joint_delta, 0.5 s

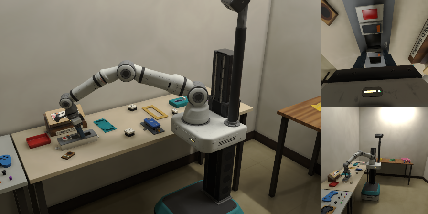R joints 30 65 57 -8 70 153, 622 -362 816, -24 -1 -97, 0 -100 1, 52. Torso joints 493. Base. Camera 1077 1235 1697, -49 -77 -41, -84 54 -1

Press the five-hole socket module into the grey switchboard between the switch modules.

R503481509500510495503 B500500500
